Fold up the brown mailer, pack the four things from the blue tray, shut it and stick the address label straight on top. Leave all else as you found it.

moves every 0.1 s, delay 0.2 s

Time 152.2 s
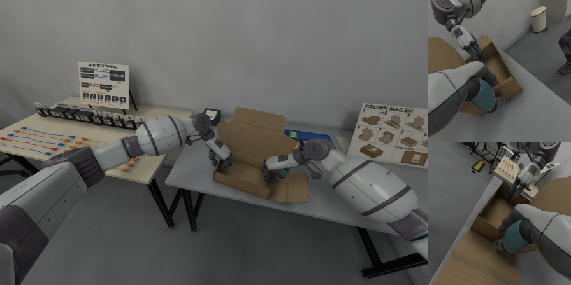C542 R572650356500600500408500539001t522545654i530567655m506567655e642600248 L511648376495600502408495538003t522450651i529426653m505426653e400589324

Rt503527489i500485493m501489495
Rt504535485i499480490m501486493
Rt504532485m501485492
hold
Rt505529486i503486493m501483491
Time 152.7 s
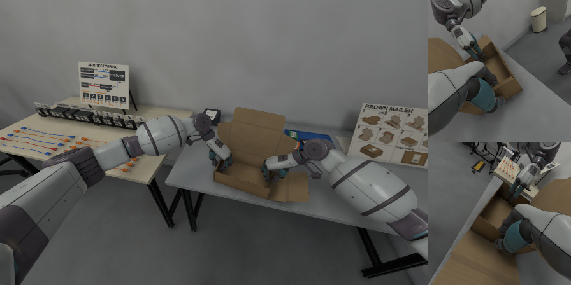C542 R572650356500600500408500538000t521551652i526562652m506567655e642600248 L511648376495600501408495538003t522450651i529426653m505425653e400589324

Rt505529487i503485493m502484492
Rm503482491
hold
Rt504525488 Lt503487495i500511496m501506497
L499500500t501496499i500503499m500502499
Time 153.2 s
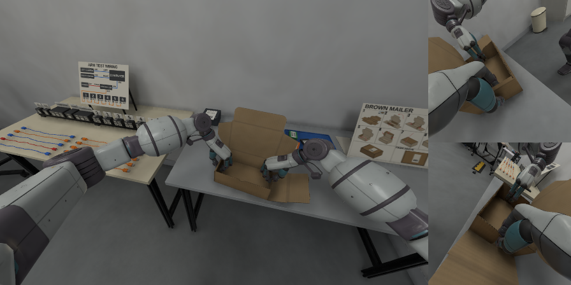C542 R571650356499600500407499538000t521553651i528559651m506569656e642600248 L511648376496600501408495538003t522450651i529426653m505425654e401589324

R502501500 L501500499t500501500i500499500m499500500
R502504500i501487493m501480490 L502499499m499500500
R502506500t507527488m501481490 L503499499t500501500m500499500
R501508500 Lt500501500i500500499
R501511500t509528488i502489495 Lt500502500i500499500m501499500
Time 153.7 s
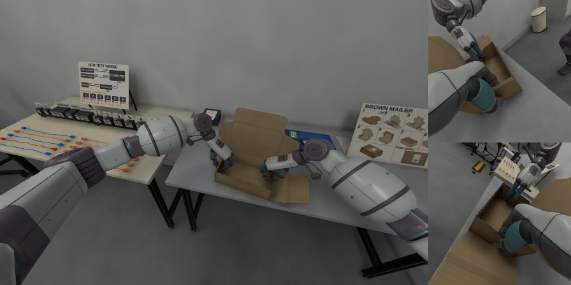C542 R572651357500600501408499538000t518551651i527558650m508568656e642601248 L512648376495600502408495538008t521452651i529423654m505423654e401590324

R500512500t508531486i502489495m496483492 Lm501499499
R500510500m496483491 Lt501500499
L500500500i500501499m500500499
Rt511531486m501483492
hold
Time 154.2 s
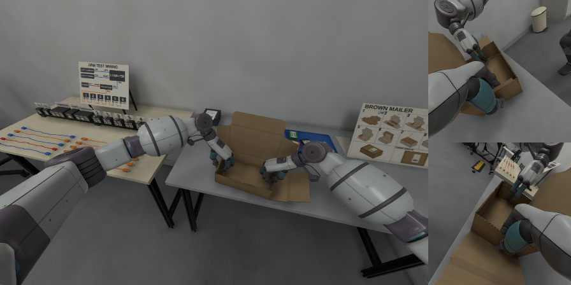C542 R572654357500600501408500538000t515551652i527557650m509567655e641602247 L512648376495600502408495538012t522454651i529421654m506421653e401590325

Lt500507503i501498501m500499501
Lt500502501i501501500
Rt513532486 Lt500496499i500504499m500502499
Lt500505501i500502501m500502501
R501507500 L500501500t499509502i500499501m500499501
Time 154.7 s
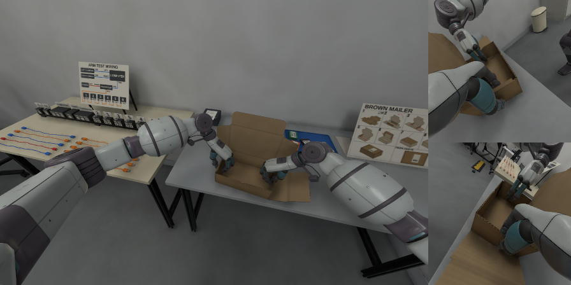C542 R571654357500600501408499538000t514551651i527557650m507567655e641602247 L512648375495600502408495538013t522455651i530421654m506420654e401590325

R500509501t513532485 L499500495499500497500i500497501
R500511501 L498500491498500495500i500499500
R500514501t514532485 L495500489t500504500i500496500m501496500
R500515500t511532486m500485493 L494500491499499499500t501501500i500500499m501500499
R501514500 L494501492500495500500t501503500i500497500m500497499
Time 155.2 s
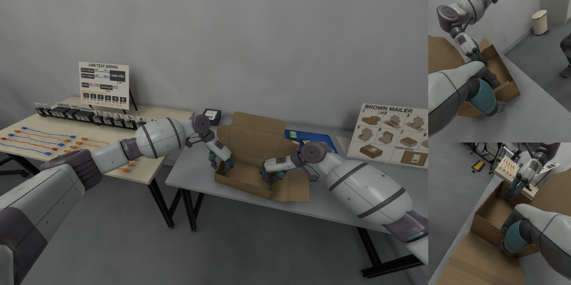C542 R571654357500600501408499538000t514551651i527557650m507567655e641602248 L512648372500600500408500538027t521465654i530418655m506418655e398591322

L494502493500491500500t500501500i500499500m500500499
L495500494500486502500t500504500i500496500m500496499e483495492
L498499497501483503500t500502500i500499500m500499500e484493494
L500499497502479504500t500505500i500497500m500496500
L501500495502477504500t500502500i500499500m500499500
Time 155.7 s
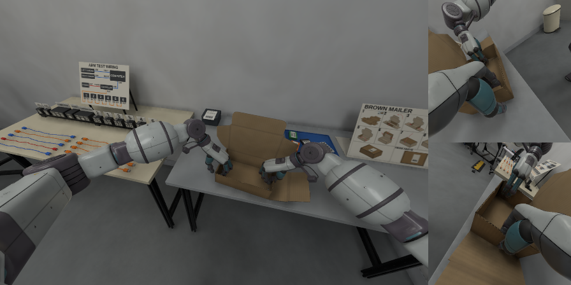C542 R571655358500600501408499538000t514550651i527556650m505566654e641603248 L509647368497600501401497516035t521469654i530414655m506412655e390590319

L502499493502474504500t500505500i500496500m500497499
L503500493502472505500t500501500i500499500m500501499
L506500493502469505500t500504500i500496500m500498499
L508500493503467506500t500502500i500498500m500501500
L511500493504466507500t500505500i500495500m500498500
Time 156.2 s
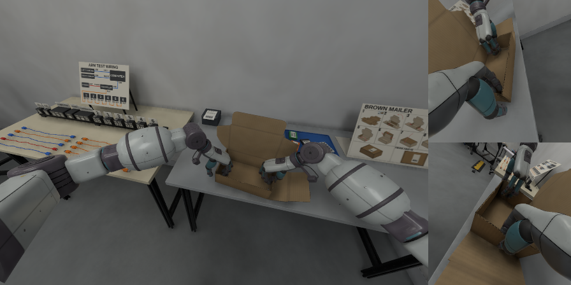C542 R571655357500600501408499538000t514550651i527556650m505566654e641603248 L509647364489599500405489472043t521473654i530411655m506407654e386590316

L513500495504467507500t500502500i500499500m499501500
L514501498503468506500t500504500i500497500m499499500
L513501501502470505500t501500500i500501500m499502500e530514509
L510501503501480503500
L506501504501490502500t500496500i500503500m500502500
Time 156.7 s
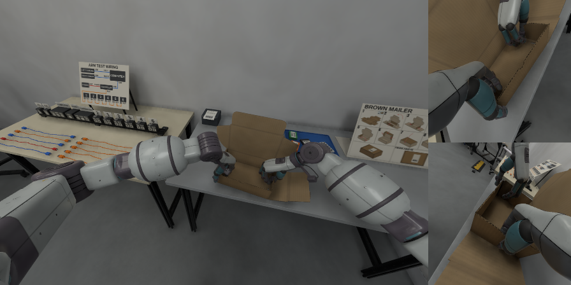C542 R571655357500600501408499538000t514550651i527556650m505566654e641603248 L515647361480598495438483424051t521477654i530407655m505405655e397598318

L503502504501496501500t500499500i500501500
L503502503501498500500t500493499i500505499m501502499
L502502503t501488498i500508499m500504499
L500502503500499501500t501487497i500508498m500504499
L497502504500497501500t501488498i500506499m500504500
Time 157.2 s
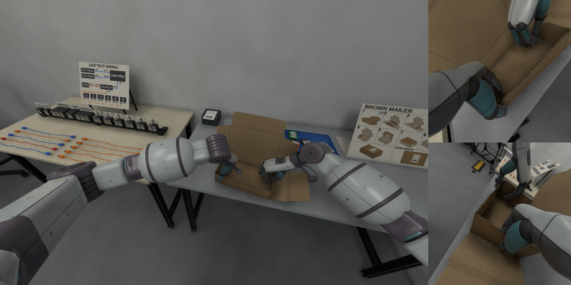C542 R571655358500600502408499538000t514550651i527556650m505566654e641603248 L516647362480598494446484417038t522470653i530415654m506409654e401599319

L494503505500496500500t500495499i500502500m500503500
L493504505501495500500t500499500i500499500
L493504505501496500500t499501501i500498501
L495503504500497500500t499501501
Lt499502501i500499501
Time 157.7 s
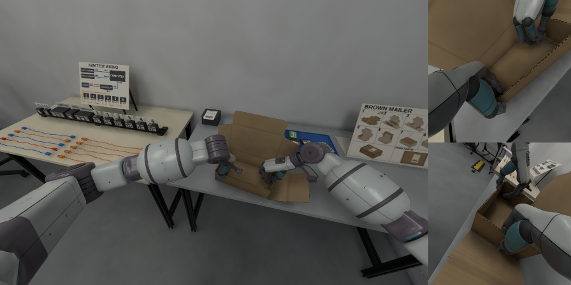C542 R571655358500600502408499538000t514551651i527556650m505566654e640603248 L514648363480598494451485414031t522466652i530417653m506411654e399600318

Lt500505500i500496500m499500500
hold
Lt500505500i500495500m499499501
L499502502500502500500
L500502502500509500500m498499501
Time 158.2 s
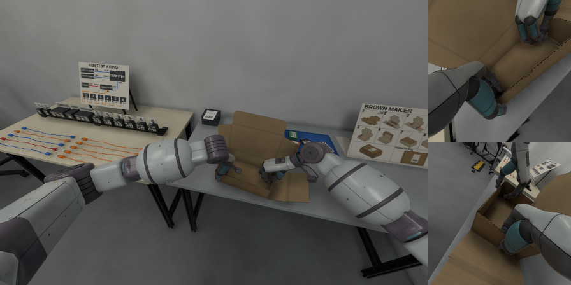C542 R570655358500600502408499538000t514551651i527556650m505566654e640603248 L514648363481598493452485414039t522471653i530412654m507411654e399600318

L501501501500514501500t500501500
L503500500499516500500m499498501
L504500500499516500500m499498501
L504500500500516500500e494490503
L503500500500514500500m500499500
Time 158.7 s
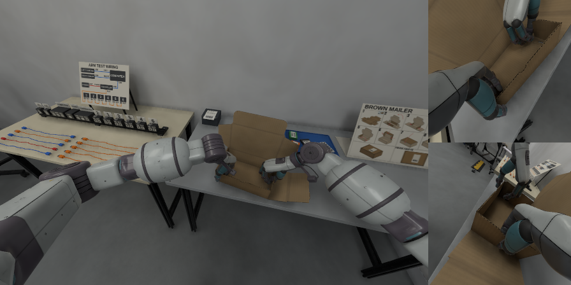C542 R571655358500600502408499538000t514551651i527556650m505566654e641603248 L515647363479598499431484429042t521473653i530410654m505410655e397597318

hold
hold
hold
hold
Lm501500500
L502502502
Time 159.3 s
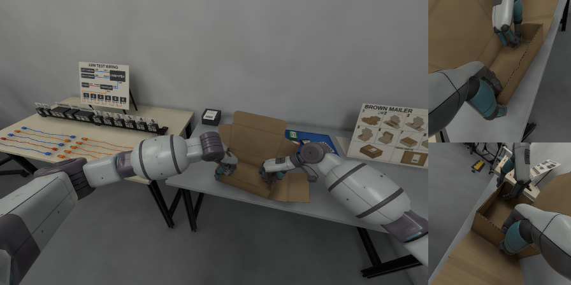C542 R571655358500600502408499538000t514551651i527556650m505566654e641603248 L515647363479598501425485436043t521473653i530410654m505409655e395595319

hold
Lm500501499
hold
hold
L502501503t500498500i500502500m500503500
L503501504t500497500i500501500m500501500
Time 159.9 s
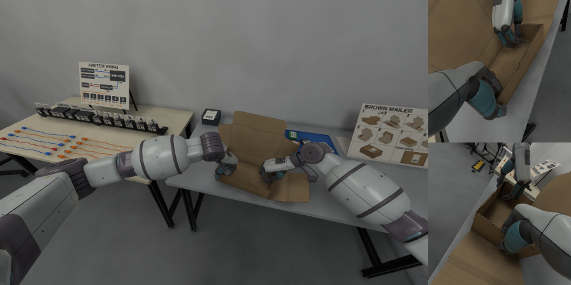C542 R571655358500600502408499538000t514551651i527556650m505566654e641603248 L516647363479598501425485436042t521473653i530410654m506410654e396595319

L503502504t501486498i500508499m500504499
L503502504t502473493i500516496m500507498
Lt503465489i500520494m500510497
Lt502475491i500513496
Lt501487496i500507499m500507499
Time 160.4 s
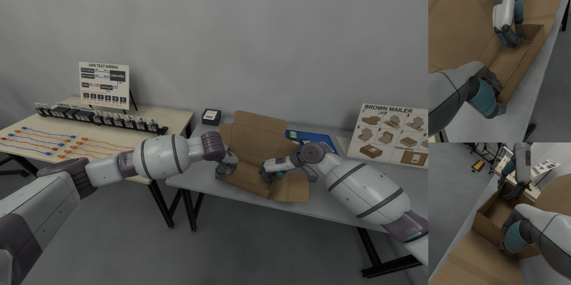C542 R571655358500600502408499538000t514551651i527556650m505566654e641603248 L516647364479598501425484436018t522458650i530423652m506416653e397595319

Lt500494499i500504500m500503500
Lt500499501i500501501m500500502
Lt499501501
L501502500t499504502i500498501m500498502
L501502498499499500500t499505502i500498501
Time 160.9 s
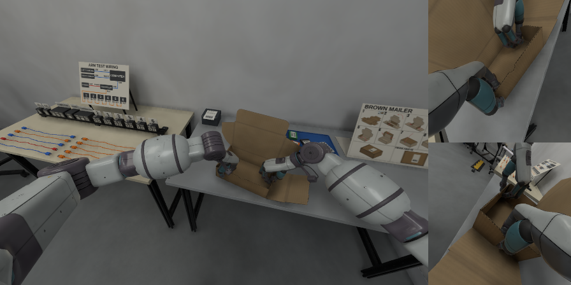C542 R571655358500600502408499539000t514551651i527556650m505566654e641603248 L517647364479598501425485436007t523452650i530427652m506422652e397595319

R502512498498498500500 L501502494499496500500t499506502i500497502
R502512498498497500500 L501501490500493500500t499509501i500493501m500496500
R502512498498496499500 L501501485500492500500t500510502i500493502m499497501
R502512498498496499500 L502502482500491500500t500509501i500493501m499495501
R502512498498496500500 L502502481500490501500t500505501
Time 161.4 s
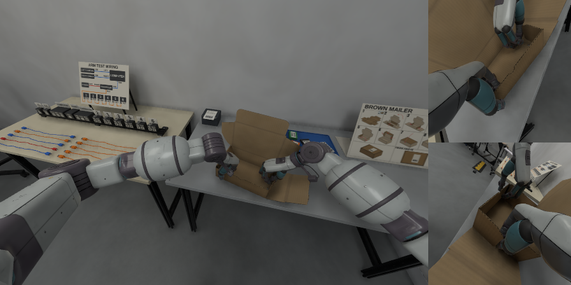C542 R571655358500600502406499535000t514551651i527556650m505566654e640602249 L517647359480598499430485430025t521463652i530417655m506418654e397597318

R502512499498496500500 L503502484499491501500
R502513500498497500500 L503501488499493501500t500501500i500502499m500498500
R502515500498498500500 L501497492498495501500t500504500i500500499m500495500
R502517500 L500494497497496502500t500501500i500503499m500498500
L501494503498494501500t500504500i501502499m500496500
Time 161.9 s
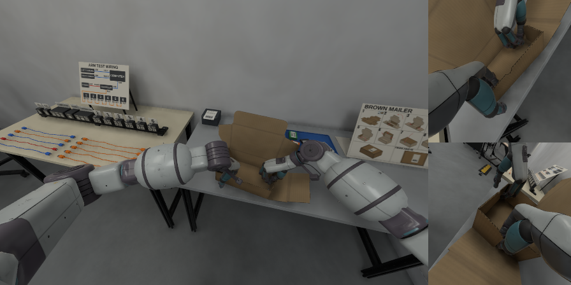C542 R571655357500600502404499529000t514551651i527556650m505566654e640602250 L518647352480598496441484421035t521468653i529410655m505414655e399601317

L503497508499492501500i501504499
L503499511499493501500t500506500i500499499m501493500e509499506
L504499513499494501500t500505500i500497499m501493499e509497506
L503501509t500504500i500496500
Lm500497500
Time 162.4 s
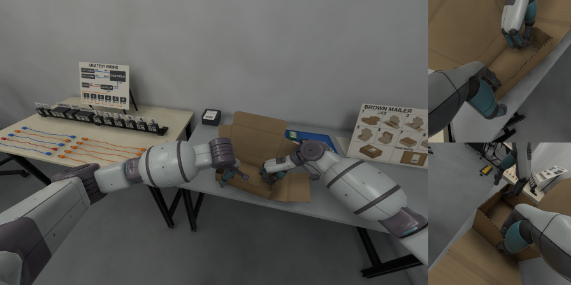C542 R571655358500600502404499529000t514551651i527556650m505566654e640602251 L518644354479597491450482415044t521474653i530410654m506407655e403600320

L501502502
Lm499500501
Lm499501500
Lm499502500
hold
Lm500502500
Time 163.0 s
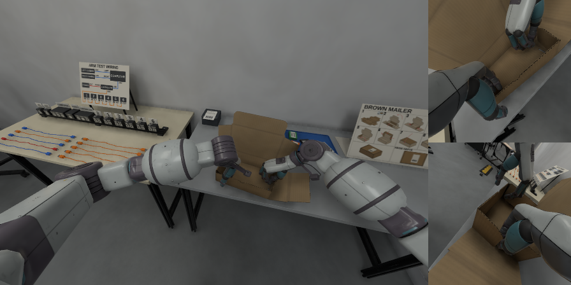C542 R571655358500600502404499529000t514551651i527556650m505566654e640603251 L519644356479597490452481414050t521476653i530407654m505405654e404601320

L500502503m500502500
L500503504m500502500
Lm500502500
hold
Lm500501501
hold
Lt500497500i500502500m500503500
Lt500493500i500506500m500506499
Lt500490500i500509500m500509499
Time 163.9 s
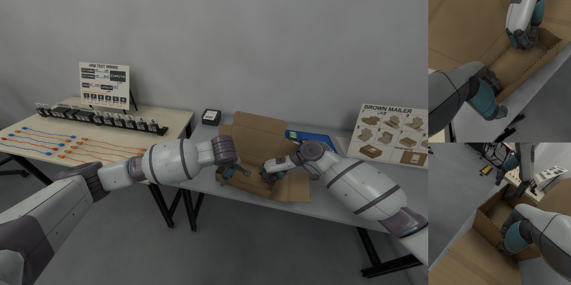C542 R571655358500600502404499529000t514551651i527556650m505566654e640603251 L519644356479597491452481414048t521476653i530407654m506408655e404601320

Lt500490500i500511500
Lt500496500i500504500m500504500
Lt500497500i500504500m500504500
Lt500499499i499500500m500500501
Lt501495499i499503500m500501500
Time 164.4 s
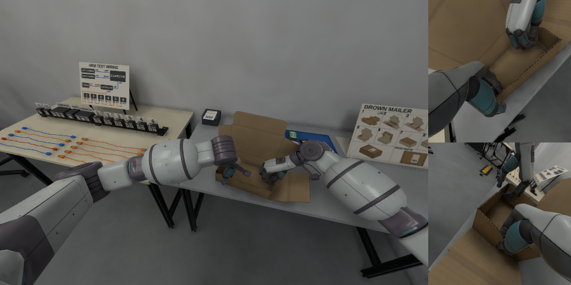C542 R571655358500600502404499529000t514551651i527556650m505566654e640603251 L519644356479597490452481414027t521466653i530418654m506417654e404601320

Lt501491498i500506499m500503499
Lt501490498i500507498
Lt500492498i500506498m500504499
Lt499507502i500496501m500500501
hold
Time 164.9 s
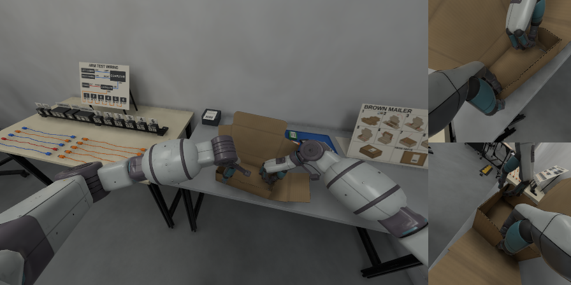C542 R572655358500600502404499529000t514551651i527556650m505566654e640603251 L519644356479597490452481414011t522455651i530426653m506421653e404601320

hold
Lm500498501
L501502502
hold
L501501504t500503500i500497500m499495501
L502500507i500496500m499494501
L504499510i500497500
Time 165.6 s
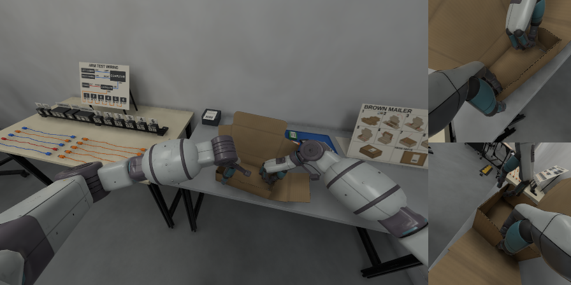C542 R572655358500600502404499529000t514551651i527556650m505566654e640603251 L519644356479597490452481414024t521464653i530420654m506420655e404601320

L505500513499500501500t500504500i500496500m500493500
L505501514498500502500
L505502512497499502500
L504501510t500499499i500501500m501500500
L503501507t501496499i500499500m500499500
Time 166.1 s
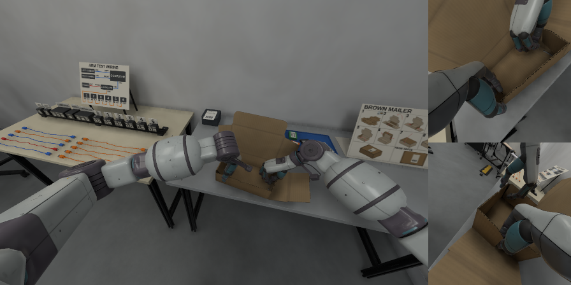C542 R572655358500600502404499529000t514551651i527556650m505566654e640603251 L520643361477597489452479415036t521470654i530415654m505412655e408600322

L502502505t501491499i500502500m500502500
Lt501486498i500505499m500504499
Lt502482496i500508498m500505498
Lt502486497
Lt502492498i500502500m500502500
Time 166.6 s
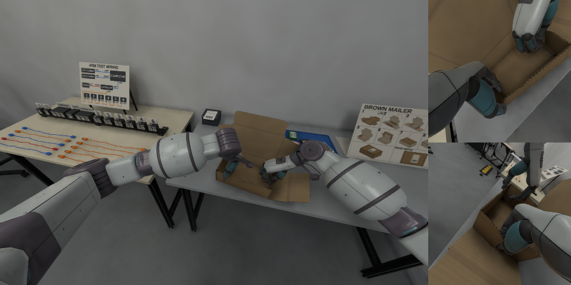C542 R572655358500600502404499529000t514551651i527556650m505566654e640603251 L521643362477597488453478415029t520466653i530418654m506414654e409600323

Lt501498500i500498501m500500501
Lt501500500i500497501m500499501
L499504503t501497499i500499500
L495507505t501494499i500502500m500501500
L492510506t501495499i500501500m500501500
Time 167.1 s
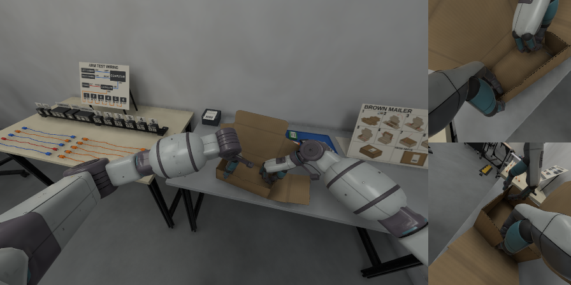C542 R572655358500600502404499529000t514551651i527556650m505566654e640602251 L521643362477597488453478415022t521461652i530420654m506417654e409600323

L491510507t500494499i500502500
L490509508t500496499i500500499
L490508508i500501500m500501500
L491507507t499498500i500499501m500500501
L491506507t499499500
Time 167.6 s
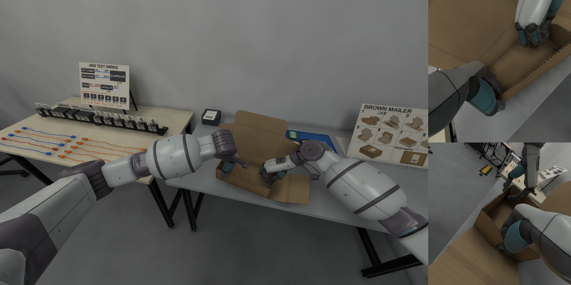C542 R572655358500600502404499529000t514551651i527556650m505566654e640603251 L517646365477597488453478415019t523459652i530422653m506418653e405600321

L490506507t499500500i500498500
L490506507i500499500e491496499
L490506506t499500500
L492506505
L494506504499499501500t499504501
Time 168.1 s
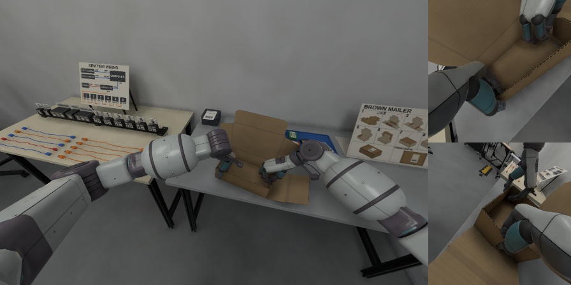C542 R571655358499600502404499529000t514551651i527556650m505566654e639603251 L513647367478597488452479415021t522460652i530420654m507418653e402598320

R503517499 Li500499501
Lt500505500m499500501
L494506504t500503500i500499500
Lm498500502
L494508503500498501500
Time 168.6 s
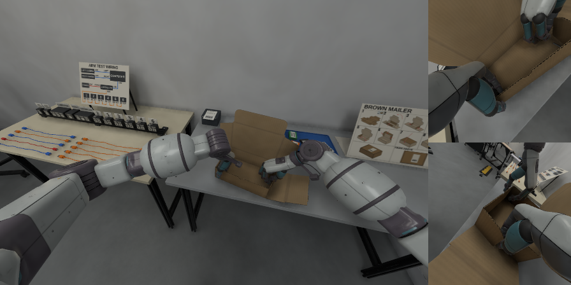C542 R571655358499600502404499528000t514551651i527556650m505566654e639603251 L513647367478597489451479415026t521465653i530419655m507418653e401598320

L494511503501498500500
L493514503502498500500
L493515503502498499500m497498501
L493515503502498499500m497497502
L493515503502498499500
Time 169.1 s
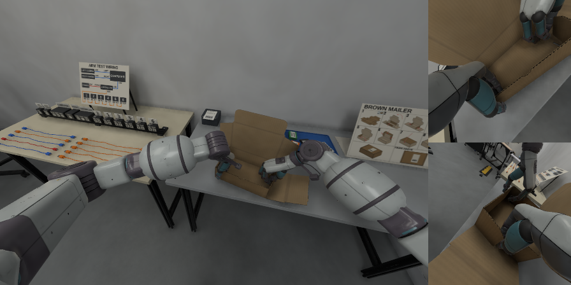C542 R571655358499600502404499528000t514551651i527556650m505566654e639603251 L513649367479597492451482415026t521466653i530419654m507420654e400600319

L493514504502498500500
Lm497495502
Lm497495503
Lm498495502
Lm498496502
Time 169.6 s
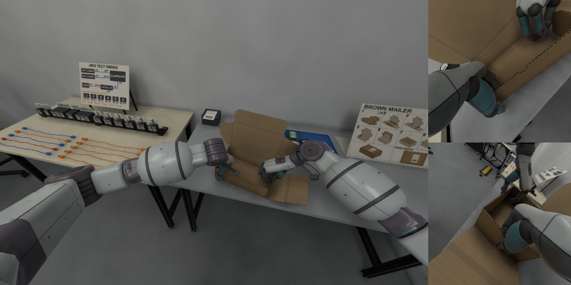C542 R571655358499600502404498528000t514552651i527557650m505567654e639603251 L513652367481598496451487414026t521466653i530419654m505419654e399601317

hold
Lm498496502
L495508504
L495510503500498500500m498495502
L494512503502498499500
L494513503502498499500m499495502
L494515503502498499500i500499501
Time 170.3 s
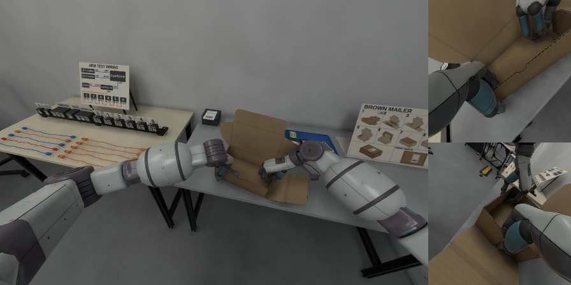C542 R571655358499600502404498528000t514552651i527557650m505567654e639603251 L513653367483598498451490414026t521466653i530419654m505419654e398602316

L494517503502498500500
L494517502i500497501
L494517502499499501500
L494517502498499502500i501495502m499494502
hold
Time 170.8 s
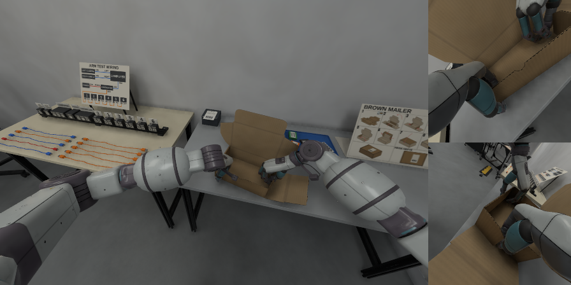C542 R571655358499600502404498528000t514552651i527557650m505567654e639603251 L513653367487599504450497413025t521466653i529421653m505419655e396603314

Li501494503
hold
Li500493502
Li500493502
L495518503499499502500i500492502
L494519502500499501500
L494520502501499501500i501491503
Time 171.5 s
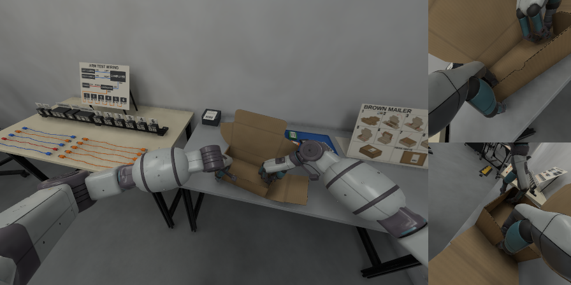C542 R571655359499600503404498528000t514552651i527557650m505567654e639603251 L513653367487599504451498413026t521466653i530421654m506418655e395603313

L495520502501498502500i501490503m499496501
L495520502501498502500
L495521502i501489503m499497500
L495520503498499503500i501488503m499498500
L495520503i501487503
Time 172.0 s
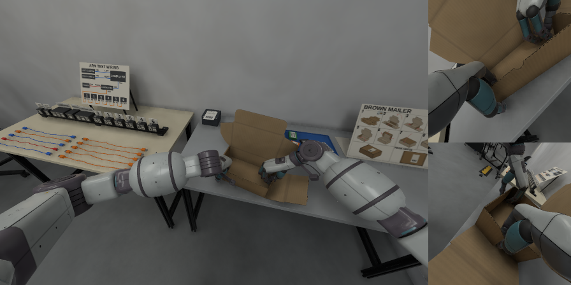C542 R571655359499600503404498528000t514552651i527557650m505567654e639603251 L513654367491599510451504413026t521466653i530422654m506416655e393604311

hold
Li501486503m499499500
Li501485503
Lm499500500
R503512500t506516494i501494497m501492497 Li501484503
R501503500t500501500i500499500m500499500
R500499501t500499500i500501500m500500499 Li501483503m499501499
R500499502m500500499
R500492502t502500500i500502500m500500499 Li502481504
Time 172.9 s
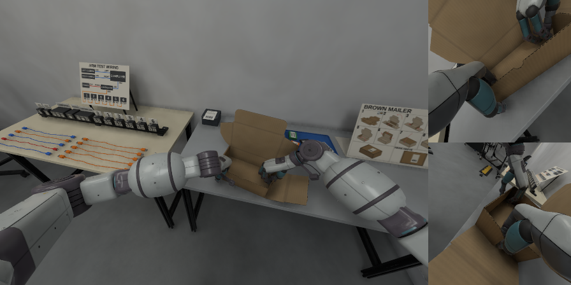C542 R571654358500600501404499529000t512550652i527557650m504568655e639602251 L513654367491599510451504413025t521466653i530422653m506418655e392604310

R500479502m500501500 Li502480504
R499467503t502497500i499506501m500505500e507485505 Li502479504
R497462503500501500500t505492501i499514503m500510500e508483506 Li502478504m499500500
R493461505500504499500t507488502i500517504m501511500
R488463508500507499500t506489501i502516503 Li502477504
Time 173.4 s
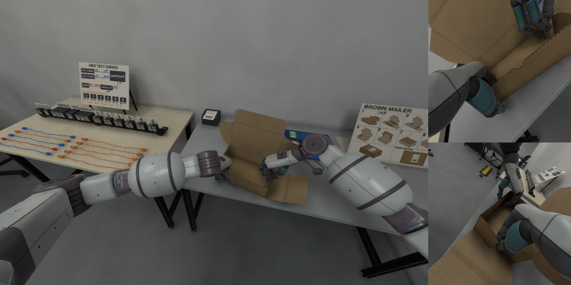C542 R570643358500600501404500529000t513547652i527561650m504572654e642597253 L513654367491599510451504413026t521466653i530422653m506418654e392604311

R480471516501508500500t504493501i503510502m501503500 Li502476504m499501500
R473485525502509500500m501501500
R467497530501509499500i502503500 Li502475504
R465501531502509499500t501500500
R465501531502509499500 Li502474504m499502500
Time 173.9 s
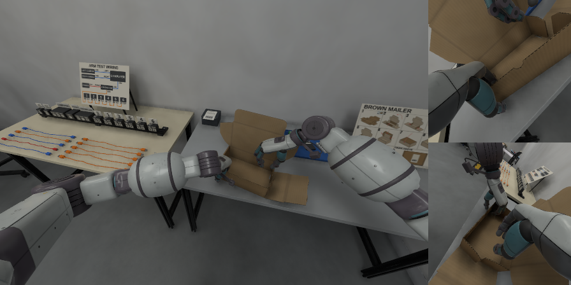C542 R559628366502600503410500543026t520534654i529580654m506581654e637595262 L513654367491599510451504413026t521466653i530421654m506417655e392604311

R465502531502509500500
R464502530502508500500 Li502473503m499503499
R463505528502506500500e474502525 Li502473503
R462506526e473501525
R461507525e471501525 Li502472503m499504499
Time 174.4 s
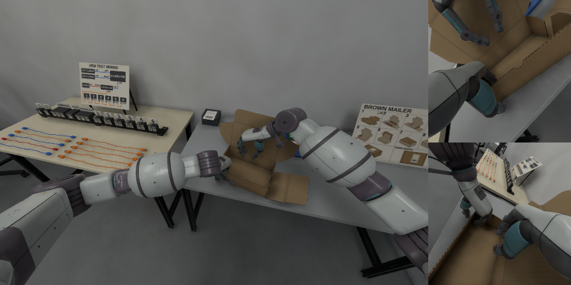C542 R540627381503600505417500556026t521535653i530581654m506581654e624597277 L513654367491599510450504413026t521466653i530421654m506417655e392604311

R466511521
R476518515 Li502471503
R487518510
hold
Lm500505498
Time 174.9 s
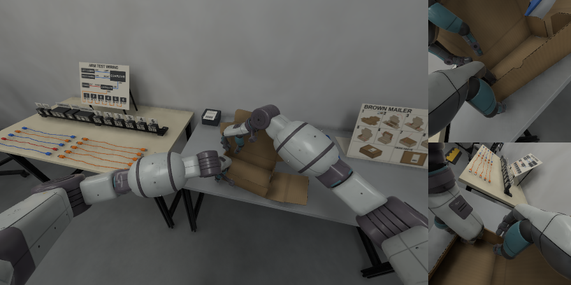C542 R526631389503600506417500556026t521535653i530581654m506581654e613598285 L513654366491599510450504413026t521466653i530421654m506417655e392604311

Li502470503
hold
R500504503 Li502470503
Li502470503m499504499
R500505504
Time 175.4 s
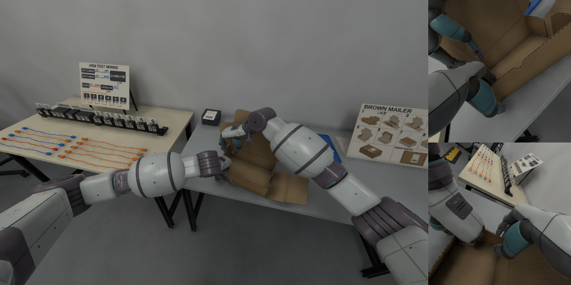C542 R525632389503600506417499556026t521535653i530581654m506581654e612599285 L513654367491599510450504413026t521466653i530420654m506418654e392604311

R501506505 Li502469503
R501507505
hold
hold
Li502468503
hold
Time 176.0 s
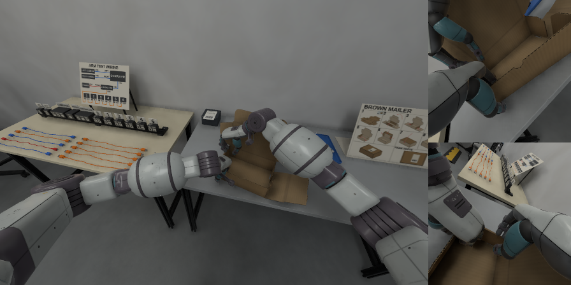C542 R525633390503600506417499556026t521535653i530581654m506581654e612599285 L513654367491599510450504413026t521466653i530420654m506418654e392604311

R500504503
R501507503
R501509503
R502510503 Li502467502
R502509503i500500501
hold
R502509503499501499500
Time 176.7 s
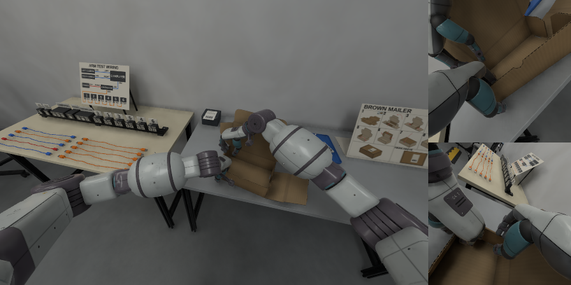C542 R526635390503600507417498556026t521535653i530581654m506581654e612600285 L513654367491599510450504413026t521466653i530420654m506418654e392604311

hold
hold
R502515503 Li502470502
R502521503
R502526503 Li502471503
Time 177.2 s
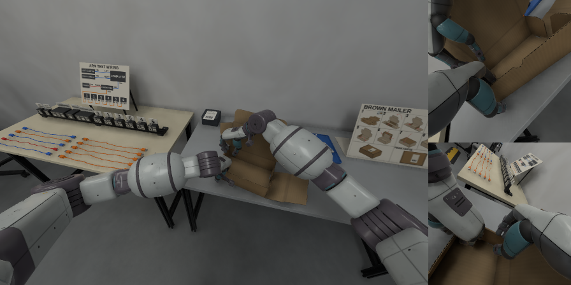C542 R526634390502600507418498557026t521535653i530581655m506581654e612600285 L513654367491599510450504413027t521466653i530418654m506418654e392604311

R502530503i500501501 Lm499504499
R503530502 Li502473503
Ri500504502
Ri500505502 Li502474502
Ri501506503 Li502474502m499503499
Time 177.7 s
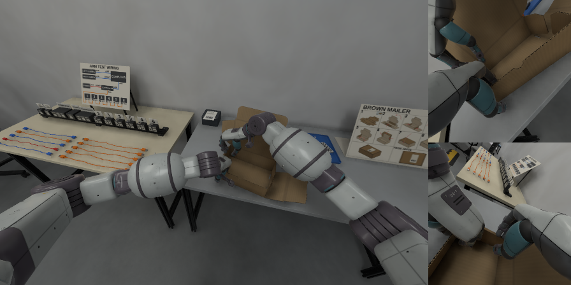C541 R525636391500600509418495557024t521535653i529577653m506581654e612602285 L513654367491599510450504413028t521466653i530417655m506419654e392604312

Ri501507503 Li502475502
Ri501508503
Lm499502499
Ri501509503 Li503476503
Ri501509503
